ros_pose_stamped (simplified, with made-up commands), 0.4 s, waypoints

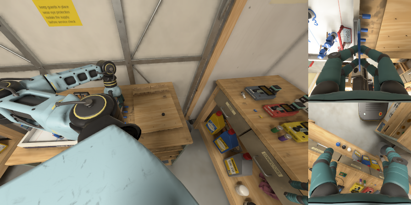R 357 -202 290, 0 0 -100, 0 100 0, 112, tips 19 -66 131, 19 66 131, -19 66 131, -19 -66 131. L 139 473 136, -15 -28 -95, 87 -50 0, 0, tips 19 6 130, 19 -7 130, -19 -7 131, -19 7 130. Base. Head 53 50. Camera 96 63 604, 38 52 -77, 80 -60 0
right_pose: {position: {x: 0.3571, y: -0.2016, z: 0.2899}, orientation: {x: 0.000, y: -1.000, z: 0.000, w: 0.000}}
right_gripper: {position: 0.1117}
right_thumb: {thumb_x: 0.0186, thumb_y: -0.0659, thumb_z: 0.1312}
right_index: {index_x: 0.0186, index_y: 0.0657, index_z: 0.1312}
right_middle: {middle_x: -0.0186, middle_y: 0.0657, middle_z: 0.1312}
right_ring: {ring_x: -0.0186, ring_y: -0.0657, ring_z: 0.1312}
left_pose: {position: {x: 0.1392, y: 0.4732, z: 0.1363}, orientation: {x: 0.854, y: 0.496, z: -0.138, w: 0.082}}
left_gripper: {position: 0.0000}
left_thumb: {thumb_x: 0.0186, thumb_y: 0.0061, thumb_z: 0.1300}
left_index: {index_x: 0.0186, index_y: -0.0072, index_z: 0.1305}
left_middle: {middle_x: -0.0186, middle_y: -0.0066, middle_z: 0.1307}
left_ring: {ring_x: -0.0186, ring_y: 0.0068, ring_z: 0.1304}
base: {forward: 0.0000, left: 0.0000, turn_left: 0.000}
head: {pan: 0.932, tilt: 0.872}

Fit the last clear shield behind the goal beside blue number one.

right_pose: {position: {x: 0.3575, y: -0.2013, z: 0.2895}, orientation: {x: 0.000, y: -1.000, z: -0.001, w: 0.001}}
left_pose: {position: {x: 0.1211, y: 0.4690, z: 0.1278}, orientation: {x: 0.871, y: 0.460, z: -0.151, w: 0.085}}
left_thumb: {thumb_x: 0.0186, thumb_y: -0.0174, thumb_z: 0.1151}
left_index: {index_x: 0.0186, index_y: 0.0262, index_z: 0.1059}
left_middle: {middle_x: -0.0186, middle_y: 0.0273, middle_z: 0.1044}
left_ring: {ring_x: -0.0186, ring_y: -0.0273, ring_z: 0.1050}
base: {forward: 0.0000, left: -0.0001, turn_left: 0.000}
head: {pan: 0.929, tilt: 0.872}
